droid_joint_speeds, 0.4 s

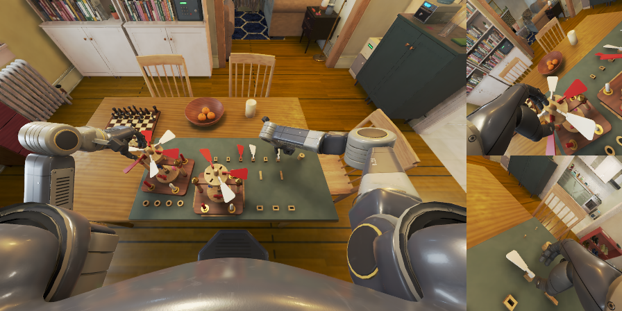R joints 25 68 -112 64 46 -84 132, 548 -250 109, 3 -1 -100, 25 -97 2, 30, tips 15 25 124, 24 69 125, 6 70 125, -10 40 66, -21 39 59. L joints 89 47 -66 117 56 -88 -2, 413 342 319, 0 0 -100, -99 17 0, 36, tips 15 -21 125, 24 -72 126, 6 -72 125, -10 -40 66, -21 -39 60. Torso joints 686. Base. Head 0 58. Camera 103 0 783, 53 0 -85, 0 -100 0

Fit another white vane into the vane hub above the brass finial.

[-0.20, -0.17, 0.09, -0.44, 0.08, 0.02, 0.14, 0.69, 0.000, 0.000, 0.000, 0.000, 0.000, 0.000, 0.000, 0.000, 0.000, 0.000, 0.000, 0.000, 0.000, 0.000, 0.000, 0.00, -0.01, -0.01, 0.00, -0.01, 0.00, 0.00, 0.62, 0.000, 0.000, 0.000, 0.000, 0.000, 0.000, 0.000, 0.000, 0.000, 0.000, 0.000, 0.000, 0.000, 0.000, 0.000, 0.002, 0.000, 0.000, 0.000, 0.00, 0.00]
